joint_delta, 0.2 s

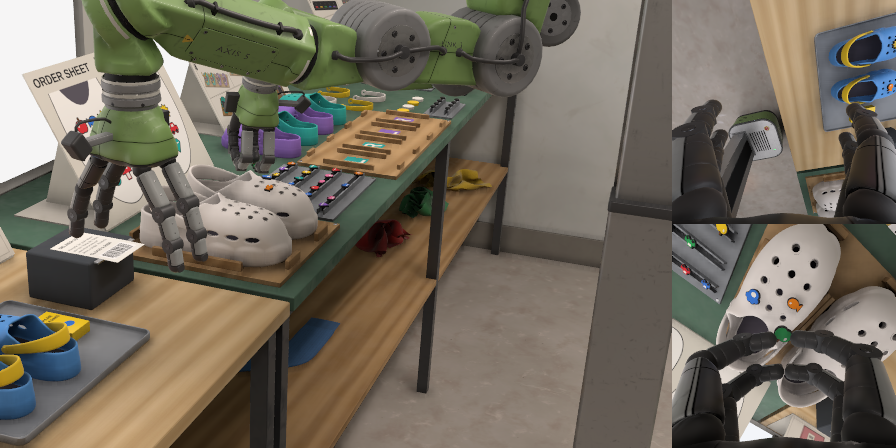R joints -30 6 42 59 125 125 36, 539 9 123, 20 -11 -97, -59 78 -20, 12, tips 18 -14 132, 18 14 132, -18 8 128, -18 -8 129. L joints 50 15 70 23 128 138 -118, 414 593 228, 0 0 -100, 97 -26 0, 126, tips 18 74 147, 18 -74 147, -18 -74 147, -18 74 147. Torso joints 788. Base. Camera -87 1448 626, 28 -89 -36, -95 -32 4

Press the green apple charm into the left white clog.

R503501488502510484508488t500504498i500495498m500502501r500499501 L500501498500500499500500 B500500500
